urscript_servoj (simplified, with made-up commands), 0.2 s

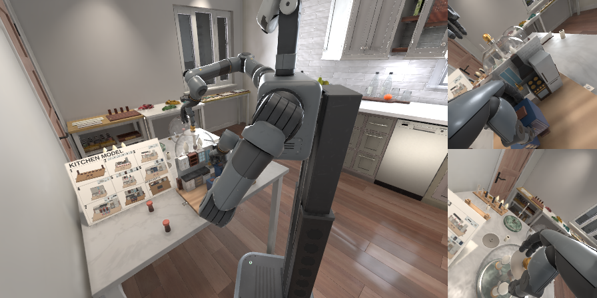R joints 91 87 -86 120 -114 82 -85, 508 -250 1201, 1 -1 -100, 78 -63 1, 61, tips 16 8 124, 27 85 125, 6 86 124, -13 40 66. L joints 30 21 -83 120 1 -79 58, 320 -135 998, -2 1 -100, -77 64 2, 44, tips 17 -15 124, 26 -76 124, 6 -76 124, -14 -43 56. Torso joints 833. Base. Camera 114 673 1524, 19 -87 -45, -98 -19 -5
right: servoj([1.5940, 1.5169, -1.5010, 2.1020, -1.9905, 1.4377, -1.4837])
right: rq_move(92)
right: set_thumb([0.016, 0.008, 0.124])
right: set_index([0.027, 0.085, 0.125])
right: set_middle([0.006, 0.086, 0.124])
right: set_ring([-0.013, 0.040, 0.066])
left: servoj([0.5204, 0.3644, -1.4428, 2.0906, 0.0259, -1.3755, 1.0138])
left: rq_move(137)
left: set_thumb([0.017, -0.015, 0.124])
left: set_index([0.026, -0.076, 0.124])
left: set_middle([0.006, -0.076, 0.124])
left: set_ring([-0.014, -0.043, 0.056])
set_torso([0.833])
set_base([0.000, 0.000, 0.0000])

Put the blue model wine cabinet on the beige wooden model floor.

right: servoj([1.5918, 1.5152, -1.5019, 2.1024, -1.9935, 1.4366, -1.4805])
right: set_thumb([0.016, 0.007, 0.124])
right: set_middle([0.006, 0.085, 0.125])
left: servoj([0.5061, 0.3754, -1.4799, 2.0177, -0.0109, -1.2909, 1.0415])
left: rq_move(176)
left: set_thumb([0.018, -0.037, 0.120])
left: set_index([0.026, -0.065, 0.123])
left: set_middle([0.005, -0.066, 0.122])
left: set_ring([-0.013, -0.043, 0.057])
set_torso([0.834])
set_base([0.000, 0.000, -0.0003])
